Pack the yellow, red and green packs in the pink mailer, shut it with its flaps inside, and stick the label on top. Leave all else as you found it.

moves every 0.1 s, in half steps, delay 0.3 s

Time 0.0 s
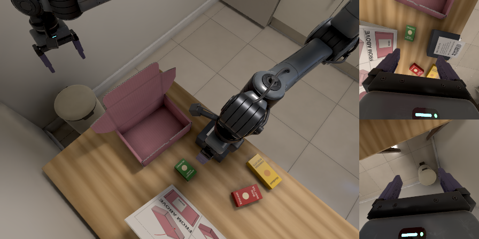C566 R409653364502599485421492439094e488603411 L525653294488599499565508576094e598610353

hold
B501496505
B503486519
B506473537
B509463552
B511457560
B512455562
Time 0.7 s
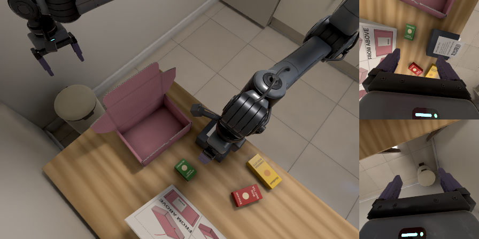C566 R407654358503599485425492435094e482603410 L526653294488599499560508579094e596610359

B511459557
B508467546
B505478530
B502491513
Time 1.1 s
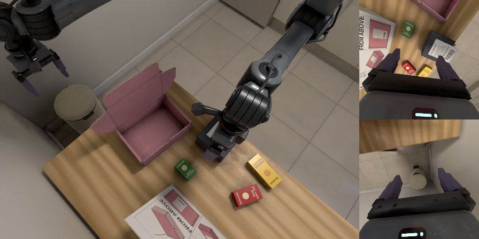C566 R398653337506599486439492421094e464603403 L528653298489599496543508590094e585610374

hold
hold
hold
hold
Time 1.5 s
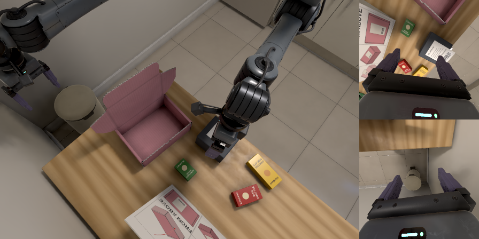C566 R398653332507599486442492419094e459603400 L529653299489599496540508591094e582610378

hold
hold
hold
R500510500e500510500 L500510500e500510500
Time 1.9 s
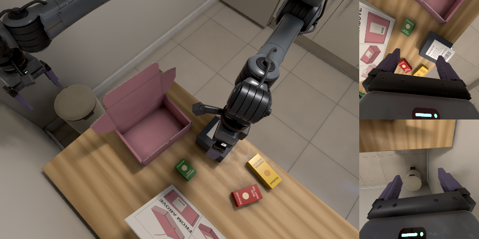C566 R398653332506599486442492419094e459603400 L529653299489599496540508591094e582610377

R500526500e500526500 L500526500e500526500
R500540500e500538500 L501542502e500538500
R500548500e502542499 L500550500e501542502
R500550500e501542498 L500550500e499542502
R500546500e502542499 L500544500e500542500
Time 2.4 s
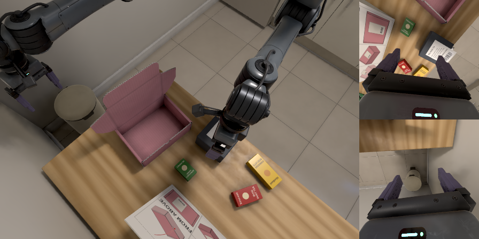C566 R398659332506599486442492419094e459608400 L529659299489599496540508591094e582615378

R500538500e500542500 L500536500e502542499
R500526500e497540503 L500524500e501538498
hold
hold
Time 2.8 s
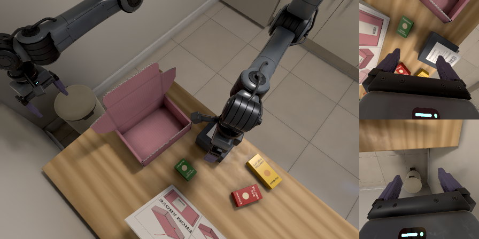C566 R398669332506599486442492419094e460617400 L529669299489599496540508591094e582625378

L499500498
hold
hold
R501500502497458505500 L500500500496542499500
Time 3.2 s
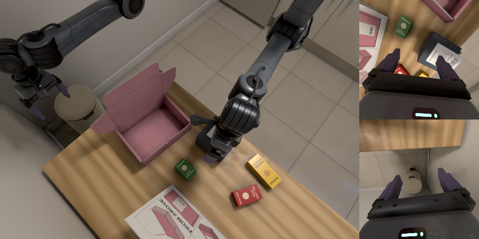C566 R398670332506599486442492419094e459620400 L529670299489599496540508591094e582627378

R500500500495414512500 L500500500491584497500
R500500500494400514500 L501502502488598495500
R500500500494400514500 L500500500488598495500
R501500502493402512500 L500500500491600497500
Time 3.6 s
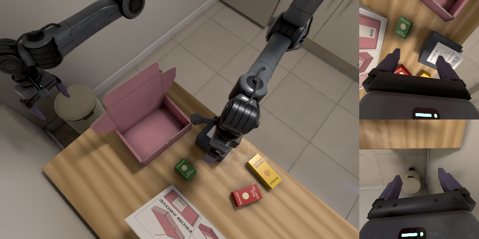C566 R398670332507599486462490408094e460620401 L529670299489599496559510580094e581627379

R498500501493402512500 L500500500491598497500
R498500501492400515500 L498500501489598497500
R500502500492400515500 L500500500488598495500
R502502499493402512500 L500500500490598495500
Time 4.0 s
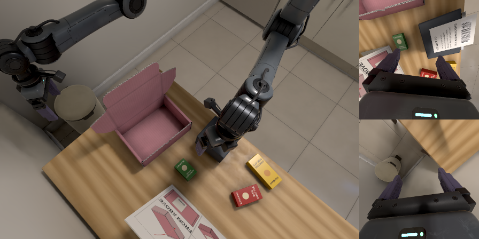C566 R398670332506599487547485413094e461620401 L529670299489599496599511507094e577627380

R500500500495402512500 L499500498490598495500
R500498500494400514500 L499500498489600497500
R500500500494400514500 L501500502489598497500
R500502500493402512500 L501500502490598495500e489498497
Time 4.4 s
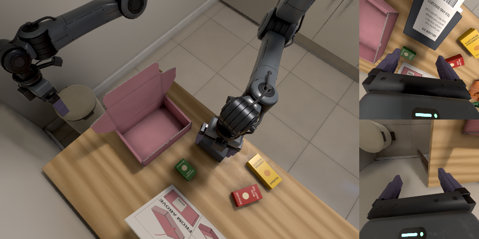C566 R398670332506599486595490471094e460620400 L529670299489599496576506435094e573626380

R498500499493402512500 L499500498490598495500e499500496
R500498500494402514500 L499500498488598495500e502500499
R500498500494402514500 L504500501488592495500e509502502
R501502502493402512500 L519500507486560489500
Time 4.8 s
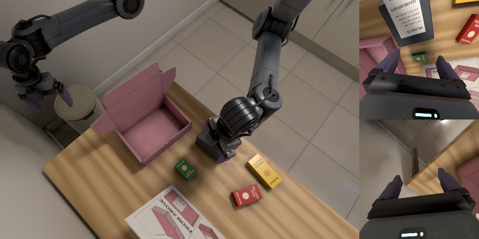C566 R398670332506599486593499537094e458619399 L529670299489599496519498402094e570626380

R500500500493400512500 L533500513481526487479
R502500499494400514500 L547498517475510485500
R500502500494402514500e486494496 L553498518472510483500
R500500500493402512500e497498497 L558502518471512481500
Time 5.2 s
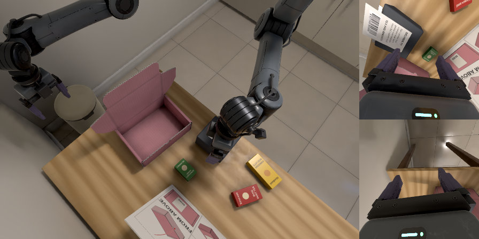C566 R398670332506599486540511591094e453617397 L531670300493599491465489407094e579627381

R502500499493408512500e502500499 L561504515473514481500
R502496501494440516500 L564510510476516482500
R502492506494476521500 L566516505476518484500
R509488510490492524500 L573530493483522486500
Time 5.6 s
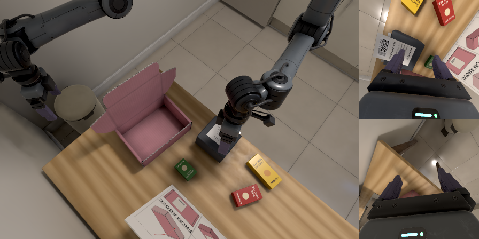C566 R398670332506599485458516589094e451616396 L545670304506595468452474416073e612623372

R519484515487494527500 L579542477495526489500
R527480521488494529500 L571548458510526493500e546436443
R533480526488494529500 L557544446521524494500
R540476530488494529500 L544528445526520488500
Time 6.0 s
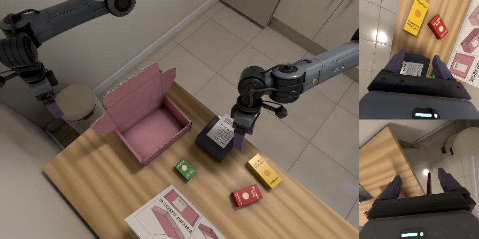C566 R400667334490597479444512582094e454621409 L561676303509589455436471429073e638603346

R550474533487494527500 L540512451525516484500e459522481
R555476532489496526500 L535498463520510482500e455518468
R559478528490496524500e400436613 L529486471513504480500e452520473
R551484524492496521500e388418573 L516488483506502486500
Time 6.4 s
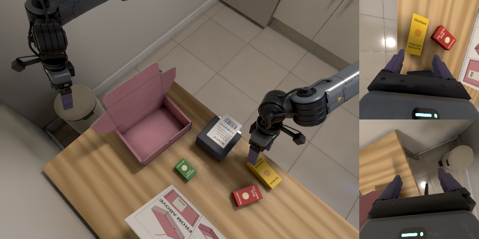C566 R408663340472592471439507579094e448622438 L571682293510594467425486436073e636602342

R541490519492498517500e378410526
R523496514495500510500e414434498
R506500507e468474497
R502502501500500500500e498498499
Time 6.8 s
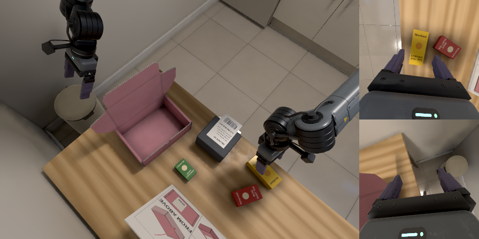C566 R421658346457582463436501577094e424606453 L577681288520595475421500438073e629605338

Re504502499
R499500498
hold
hold
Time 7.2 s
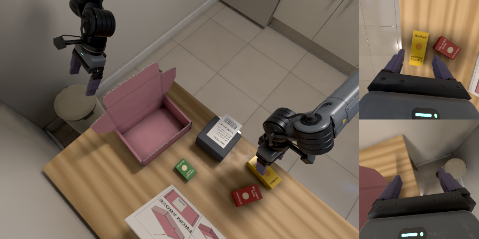C566 R422658348455581463436500577094e420602453 L577681288520595475421500438073e629605338

L502514499
L505532494
L508544493
L508548491
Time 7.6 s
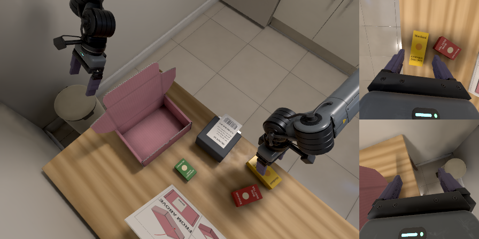C566 R422658347455581463436500577094e420602453 L576681288520595474421500438073e629605338

L508550491
L506548492
L506544492
L504538493
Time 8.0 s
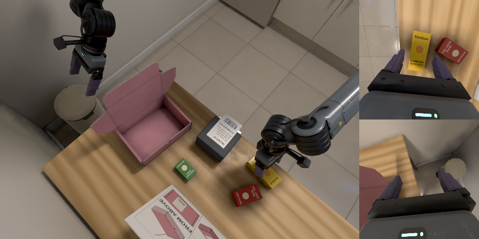C566 R422658347455581463436500577094e420602453 L578693286520595475422500438073e630604338

L503524495
hold
hold
L500500500500500500460
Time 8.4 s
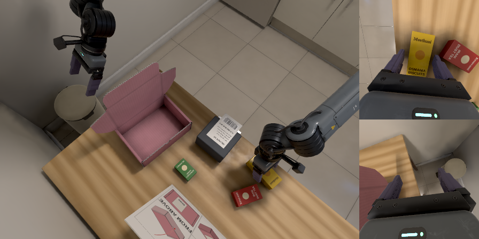C566 R422658347455581463436500577094e420602453 L579700284520595475422500438073e630604337

L500500500500500500460
L500500500500500500460
hold
hold
L500500500500500500460
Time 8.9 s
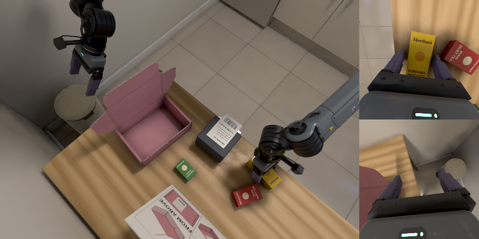C566 R422658347455581463436500577094e420602453 L580701284520595475421500438073e630604337

L500500500500500500490
L500500500500500500490
L500500500500500500490
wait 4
L497474503500504500500
L495446506500510500500
L492422507500518500500
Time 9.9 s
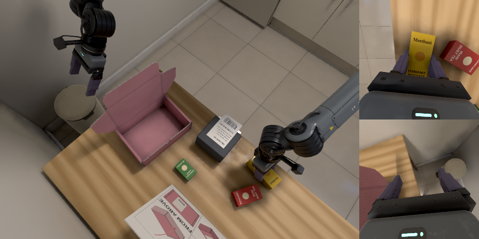C566 R422658347455581463436500577094e420602453 L580701284520595475421500438050e630604337

L482410510499524498500
L460422518499530498500
L439446527502534499500
L424470533502536499500
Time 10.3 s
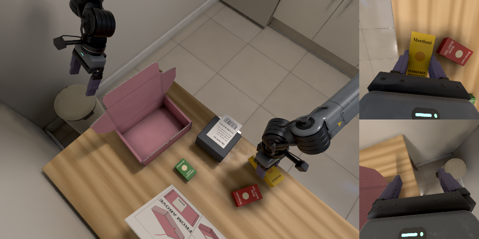C566 R422658347455581463436500577094e420602453 L577685286516595472414499449050e634601337

L417488535500538500500
L413498536500538500500
L413498536500536500500
L411498539500536500500
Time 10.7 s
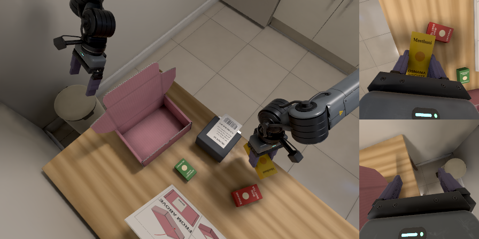C566 R422658347455581463436500577094e420602453 L564677292510595469404500470050e628604335

L411500539500536500500
L411500539501536502500
L413500538501538502500
L413500538500538500500
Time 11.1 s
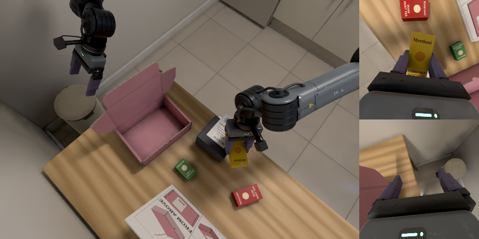C566 R422658347455581463436500577094e420602453 L544677300501595467400500499050e618608333

L411498539500536500500
L410498541501536502500
L414500540501536502500
L416500540500536500500
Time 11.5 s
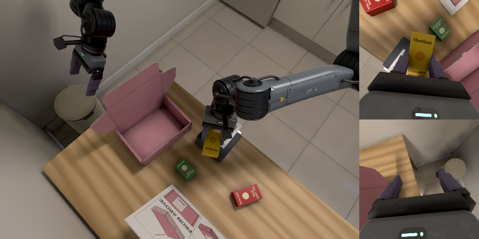C566 R422658347455581463436500577094e420602453 L522677310491595469405500530050e606610331

L414498540500536500500
L410498541500538500500e435500492
L415498538500536500500
L429498534501530502500
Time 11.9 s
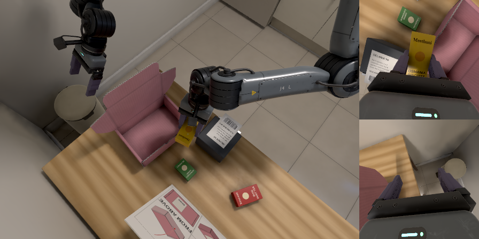C566 R422658347455581463436500577094e420602453 L506677318483595472415500552050e593611327

L447498524501522502500
L473500514500512500500
L491500505500504500500
hold
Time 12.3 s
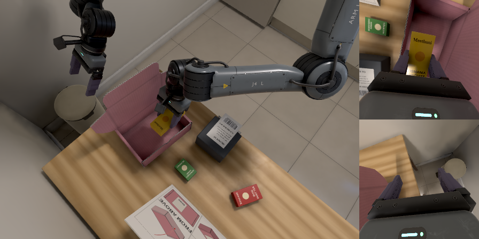C566 R422658347455581463436500577094e420602453 L488677326477595477431500572050e580610326

hold
hold
hold
L500518500
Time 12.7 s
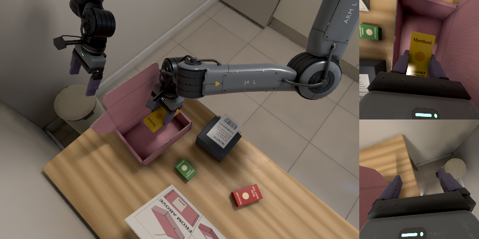C566 R422658347455581463436500577094e420602453 L486677327476595478433500574050e579609326

L500540500
L500560500
L500572500
L500566500
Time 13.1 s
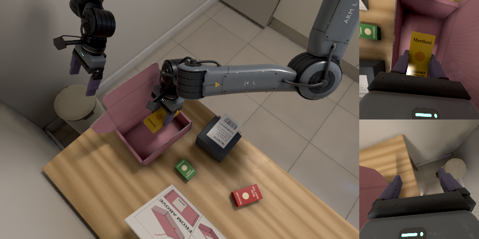C566 R422658347455581463436500577094e420602453 L486682327476595478433500574050e579609326

L500552500
L500538500
L500528500500500500511
L500514500
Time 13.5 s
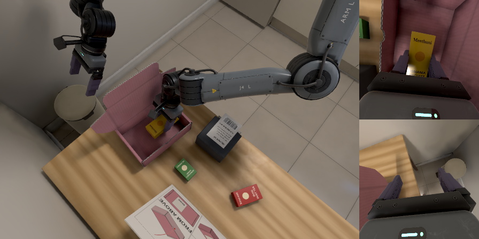C566 R422658347455581463436500577094e420602453 L486697327476595478433500574050e578609325

hold
hold
hold
hold
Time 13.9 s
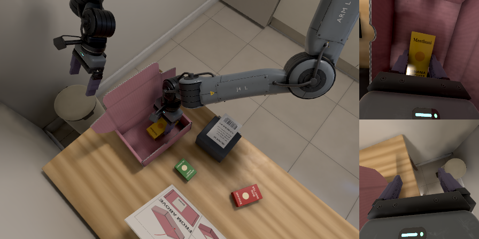C566 R422658347455581463436500577094e420602453 L486700327476595478433500574061e577609326

L503474503501502502500
L506444507499506502500
L512420505499508502500
L520408504499508502515e540498494
L541410496499508502500
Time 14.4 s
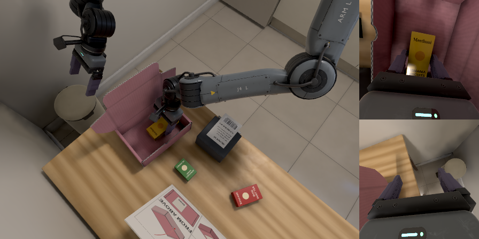C566 R422658347455581463436500577094e420602453 L487694328474594478435500576061e579608324

L563422487498506501500
L578432481498506501500
L585444477499506502500
L589456469501506502500
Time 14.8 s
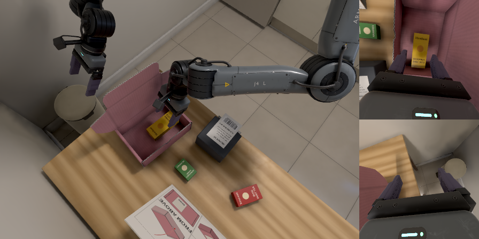C566 R422658347455581463436500577094e420602453 L495674327471593479439499579068e591607322

L590466459500508500500
L586486445499510502500
L579506437497510505500
L576520432497510503500
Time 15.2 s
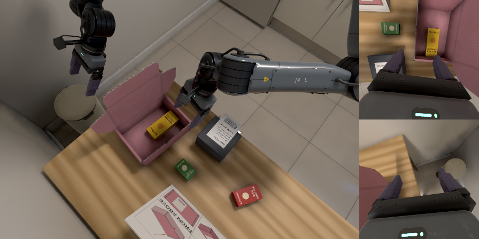C566 R422658347455581463436500577094e420602453 L512664321469593479443499582076e611599319

L568526426497510503500
L565530424497512505500
L567532424497512505500
L569532423497510505500
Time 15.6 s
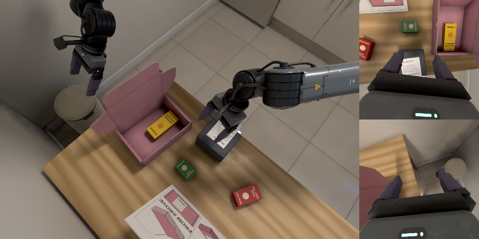C566 R422658347455581463436500577094e420602453 L529666307465592480449500586076e631587321

L568530426499510504500
L566530426499512504500
L566532426497512505500
L568532426497510505500
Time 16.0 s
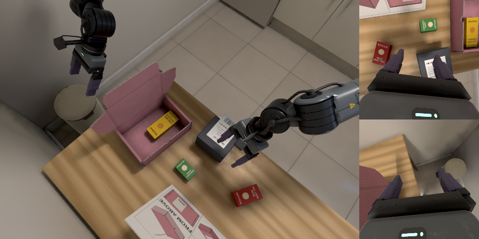C566 R422658347455581463436500577094e420602453 L546674288460590482458499591076e639580323

L565530431497510503500
L551524441497508503500
L537518456499506502500
L520510477
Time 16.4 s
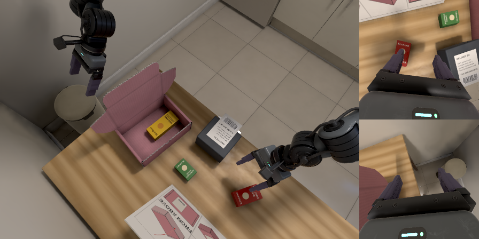C566 R422658347455581463436500577094e420602453 L559680274456588484465499594076e641579323

hold
hold
L500500500
L499504498
